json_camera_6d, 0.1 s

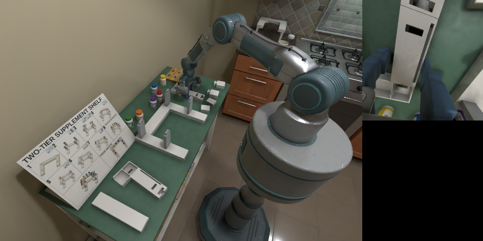R 37 -167 1306, -4 69 72, -41 65 -64, 68. Base. Camera 844, 4 -69 -72
{"arm": {"position": [0.037, -0.167, 1.306], "rotation": [0.912, 0.322, -0.253, -0.407, 0.651, -0.641], "gripper": 0.068}, "base": [0.000, 0.000, 0.000]}

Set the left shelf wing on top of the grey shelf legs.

{"arm": {"position": [0.037, -0.168, 1.306], "rotation": [0.912, 0.322, -0.253, -0.407, 0.651, -0.640], "gripper": 0.028}, "base": [0.000, 0.000, 0.000]}
